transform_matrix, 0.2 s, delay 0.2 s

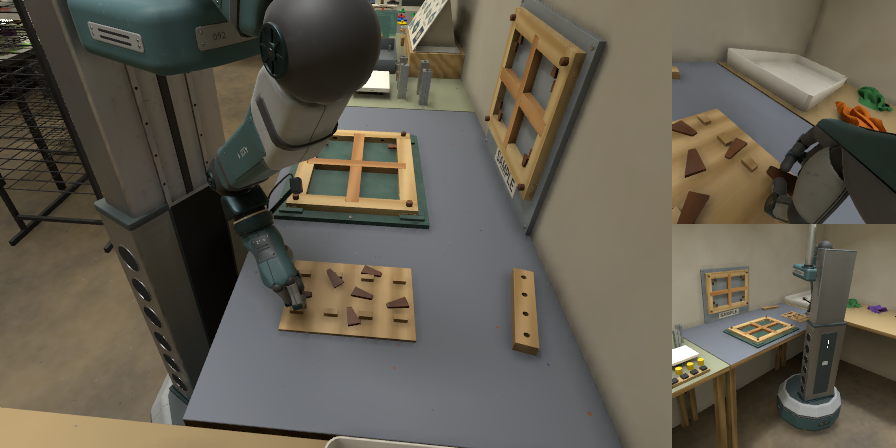R 273 -36 839, 27 27 -93, 71 -70 0, 4, tips 18 32 107, 19 59 108, 7 45 63. Base. Camera 586 -389 1366, -45 65 -62, 82 58 1
matrix: 0.649 0.713 0.265 0.273 0.661 -0.701 0.267 -0.036 0.376 0.002 -0.926 0.839; gripper: 0.004; thumb: 0.018 0.032 0.107; index: 0.019 0.059 0.108; middle: 0.007 0.045 0.063
base: 0.000 0.000 0.000

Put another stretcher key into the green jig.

matrix: 0.460 0.868 0.188 0.276 0.804 -0.497 0.326 0.018 0.376 0.001 -0.927 0.862; gripper: 0.000; thumb: 0.018 0.037 0.104; index: 0.020 0.052 0.105; middle: 0.007 0.045 0.062
